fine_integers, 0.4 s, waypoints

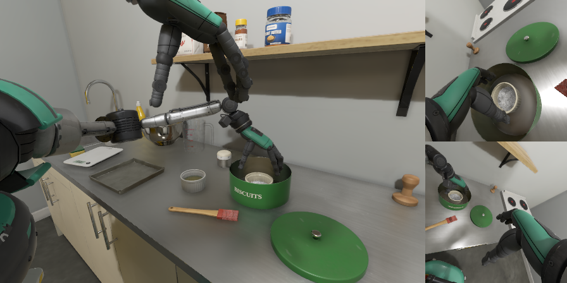R 358 71 1267, 0 0 -100, 100 0 0, 96, tips 15 -12 123, 21 106 124, 4 106 125, -13 107 122, -28 104 102. L 601 303 999, -1 1 -100, -77 63 1, 96, tips 15 11 123, 21 -104 125, 4 -105 125, -13 -102 122, -28 -101 104. Camera 286 -229 1301, 28 91 -32, 95 -31 -4
35784,7059,126730,-22221,-22206,7,9600,1492,-1201,12307,2112,10563,12425,393,10631,12533,-1256,10666,12163,-2816,10434,10224,60069,30304,99885,13410,-28356,-221,9600,1463,1120,12326,2129,-10407,12468,392,-10479,12542,-1294,-10182,12163,-2762,-10117,10402

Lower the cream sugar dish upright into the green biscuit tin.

35763,7047,126730,-22221,-22212,9,9600,1492,-1200,12307,2112,10562,12425,393,10631,12533,-1256,10666,12164,-2816,10434,10224,58468,31591,107863,13403,-28347,-231,9600,1540,1099,12395,2118,-10443,12510,395,-10472,12540,-1293,-10567,12163,-2807,-10367,10212
